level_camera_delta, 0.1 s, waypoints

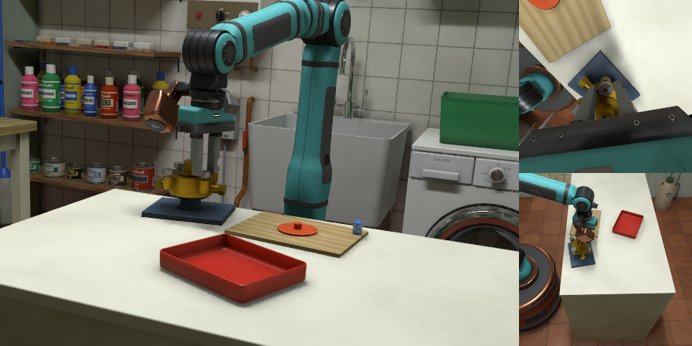R -93 246 1190, 0 100 0, -65 0 -76, 30. Camera 351, 1 21 98, 100 -6 0

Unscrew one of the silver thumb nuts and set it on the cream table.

R500500500500589500500
